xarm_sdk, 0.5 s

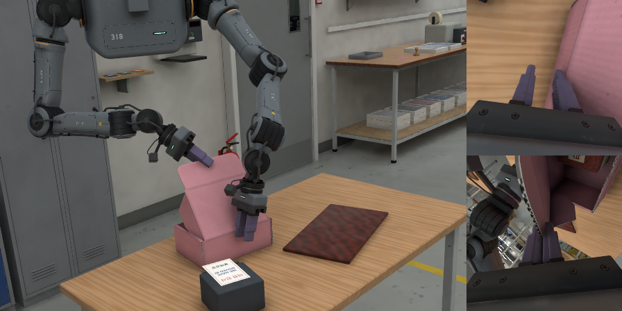R 382 113 1030, 41 68 -61, -68 -21 -70, 6. L 532 166 858, 8 -24 -97, -94 -34 0, 30. Base. Camera 1877 -239 1502, -92 27 -28, 29 95 -6
right.set_servo_cartesian([382.1, 113.4, 1030.1, -130.8, 22.0, -49.0])
right.set_gripper_position(56)
left.set_servo_cartesian([532.4, 166.5, 857.9, 179.8, -14.7, -70.0])
left.set_gripper_position(267)
base.move(0.0, 0.0, 0.0)

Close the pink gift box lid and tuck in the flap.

right.set_servo_cartesian([367.3, 108.2, 1001.6, -103.5, 8.3, -41.9])
right.set_gripper_position(3)
left.set_servo_cartesian([531.6, 165.7, 857.4, 179.8, -14.8, -70.0])
left.set_gripper_position(273)
base.move(0.1, 0.1, 0.0)
